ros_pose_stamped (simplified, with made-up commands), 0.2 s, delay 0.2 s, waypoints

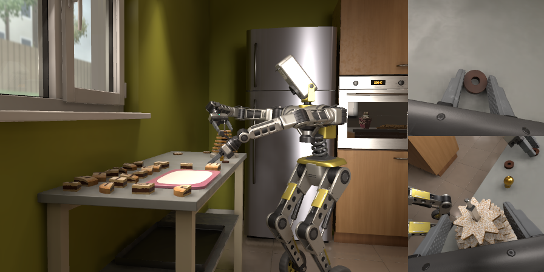R 427 -293 987, 7 76 -65, 100 -9 0, 83. L 693 -38 835, 54 -54 -64, -71 -71 0, 35. Base. Camera 1834 1615 1072, -55 -83 -5, -83 55 1
right_pose: {position: {x: 0.4268, y: -0.2925, z: 0.9870}, orientation: {x: -0.668, y: -0.614, z: -0.310, w: 0.284}}
right_gripper: {position: 0.0835}
left_pose: {position: {x: 0.6927, y: -0.0376, z: 0.8354}, orientation: {x: 0.838, y: -0.346, z: 0.390, w: 0.161}}
left_gripper: {position: 0.0352}
base: {forward: 0.0000, left: 0.0000, turn_left: 0.000}

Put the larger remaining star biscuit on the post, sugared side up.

right_pose: {position: {x: 0.4325, y: -0.3203, z: 0.9970}, orientation: {x: -0.671, y: -0.610, z: -0.312, w: 0.283}}
right_gripper: {position: 0.0805}
left_pose: {position: {x: 0.6872, y: -0.0460, z: 0.8554}, orientation: {x: 0.838, y: -0.346, z: 0.390, w: 0.161}}
left_gripper: {position: 0.0329}
base: {forward: 0.0006, left: 0.0000, turn_left: 0.000}
